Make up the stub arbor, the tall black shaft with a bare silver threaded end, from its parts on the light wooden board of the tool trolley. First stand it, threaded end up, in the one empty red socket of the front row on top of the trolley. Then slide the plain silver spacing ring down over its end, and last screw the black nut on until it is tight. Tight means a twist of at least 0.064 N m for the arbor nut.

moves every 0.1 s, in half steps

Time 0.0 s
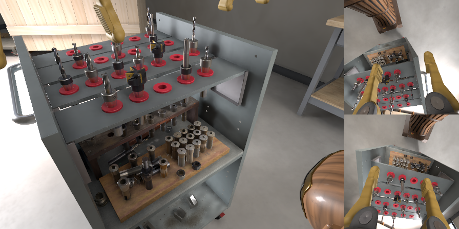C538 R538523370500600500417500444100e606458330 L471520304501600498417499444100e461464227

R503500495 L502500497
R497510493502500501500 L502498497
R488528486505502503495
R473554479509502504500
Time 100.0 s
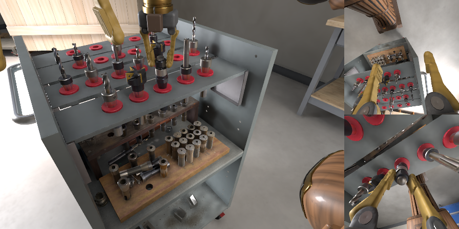C538 R492558380499600500596500471029e565505350 L471520304501600498417500444100e461464226

R511500491500650500500
R511500491500648497500
R511500488500648497500
R511500488500648497500e459524478
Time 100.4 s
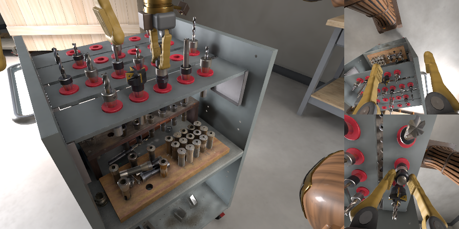C538 R492558381499600500537500407029e565504350 L471520304501600498417500444100e461464226

R509500487500648497500
R509500487498648499500
R509500487498648499500
R510500485500648500500
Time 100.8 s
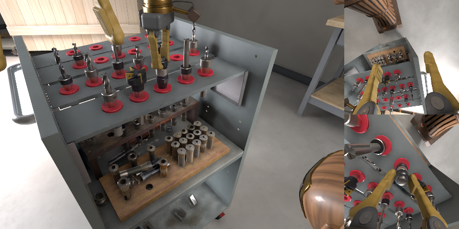C538 R492559381500600500451500413029e565503349 L471520304501600498417500444100e461464226

R510500485500648500500e466526486
R510500485500648500500
R509500487497650500500
R508500486498650499500
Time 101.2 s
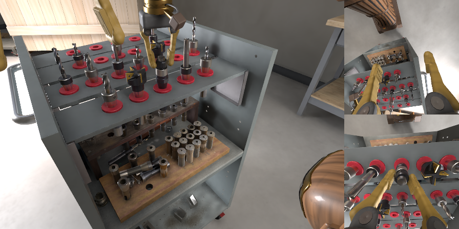C538 R492559381500600500401500484029e565502349 L471520304501600498417500444100e461464226

R508500486498650499500e461528479
R508500486500650500500e463530486
R508500486500648500500
R508500486500648500500
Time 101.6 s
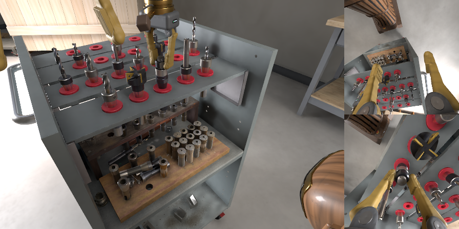C538 R492559381500600500426500567029e565501348 L471520304501600498417499444100e461464226

R506500487500648500500
R506500487500640500500
R506500487500600500500
hold
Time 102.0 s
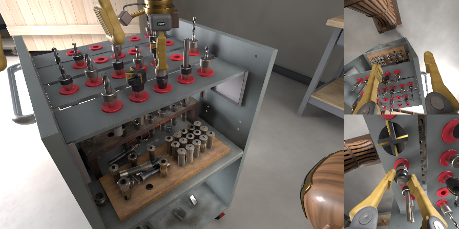C538 R492559381500600500492500600029e564498347 L471520304501600498417500444100e461464226

R505500489498516499500
hold
hold
hold
R509500491502500501500
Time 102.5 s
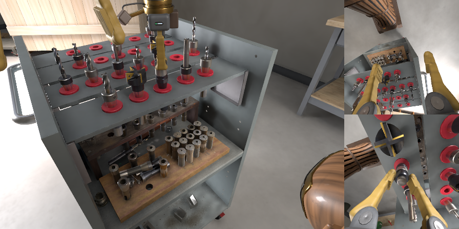C538 R492559381500600500496500600029e563498346 L471520304501600498417500444100e461464226

hold
hold
hold
hold
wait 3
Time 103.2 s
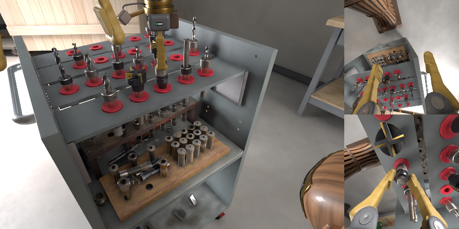C538 R492559381500600500496500600029e564498346 L471520304501600498417500444100e461464226

R509500491500492500513
R507500490500452500500
R507500490500408500500
R507500493500372500500
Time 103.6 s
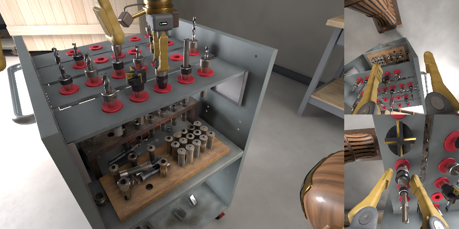C538 R492559380500600500464500593042e564498346 L471520304501600498417500444100e461464226

R509500494500358500500
R510500493501352498500
R510500493501350498500e469550495
R509500491501350498500e468554497
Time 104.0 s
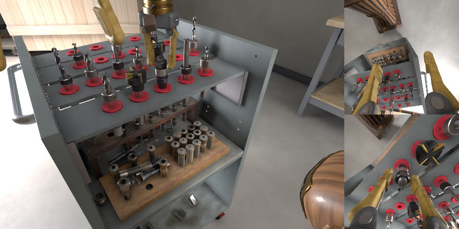C538 R492558380500600500405500532042e564499347 L471520304501600498417500444100e461464226

R507502493500350500500
R509502491500350500500
R509500491500350500500
R509500491500350500500
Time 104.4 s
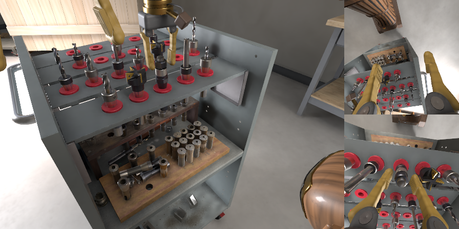C538 R492559380500600500416500446042e565501348 L471520304501600498417500444100e461464226

R509500491500350500500
R507502493500350500500
R507500493500350500500e468542487
R507500493500350500500e466544488
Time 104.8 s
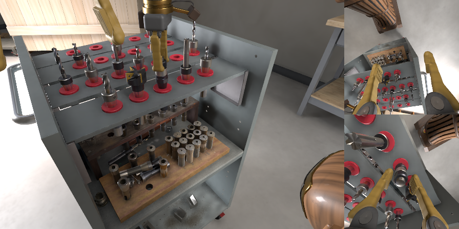C538 R492559380500600499490499400042e564502349 L471520304501600498417500444100e461464226

R510500493500350500500e468542490
R510502493502350501500e470538491
R509502491502350501500
R507500490502350501500
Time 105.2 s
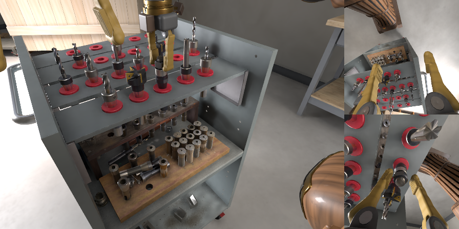C538 R492559380500600500572500430042e565505350 L471520304501600498417500444100e461464226

R507498493500350500500
R507498493500350500500
R507498493500350500500
R507500493500352500500e464536484
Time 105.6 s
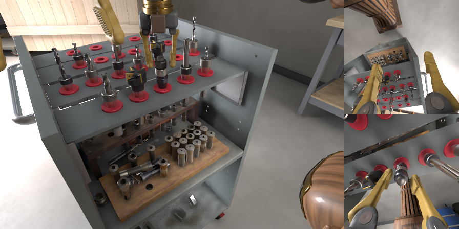C538 R492559380500600500599500513042e565505350 L471520304501600498417500444100e461464226

R507500493500354500500e466536486
R509502494500392500500e469536485
R510502493500438500500
R509500491
